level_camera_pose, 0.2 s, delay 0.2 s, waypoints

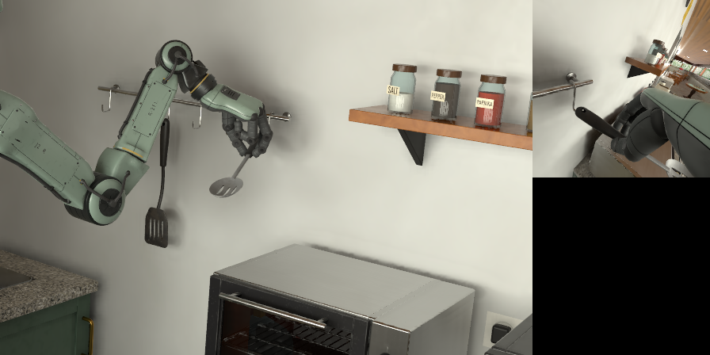R -7 331 1944, 26 93 26, 94 -18 -29, 14, tips 19 37 149, 30 70 150, 8 69 149, -14 52 68. Camera 551, 2 20 98, 100 -8 0
R498583736526593526594482471014t500500500i500500500m500500500r500500500

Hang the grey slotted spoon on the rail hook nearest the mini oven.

R496589738537583542588484455000t503528490i498485495m499488494
